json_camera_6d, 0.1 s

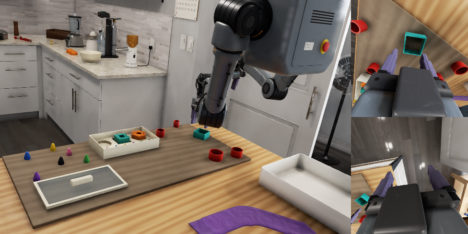R 300 -166 1806, -19 84 50, 79 -17 59, 94. L 117 29 1494, -11 93 34, 84 27 -47, 62. Base. Camera 608, 11 -93 -34
{"right": {"position": [0.300, -0.166, 1.806], "rotation": [-0.581, -0.512, 0.633, 0.791, -0.171, 0.587], "gripper": 0.094}, "left": {"position": [0.117, 0.029, 1.494], "rotation": [0.536, -0.229, 0.812, 0.836, 0.275, -0.475], "gripper": 0.062}, "base": [0.000, 0.000, 0.000]}

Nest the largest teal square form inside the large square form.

{"right": {"position": [0.300, -0.166, 1.806], "rotation": [-0.581, -0.512, 0.633, 0.791, -0.170, 0.588], "gripper": 0.094}, "left": {"position": [0.130, 0.040, 1.505], "rotation": [0.514, -0.236, 0.824, 0.850, 0.269, -0.453], "gripper": 0.062}, "base": [0.000, 0.000, 0.000]}
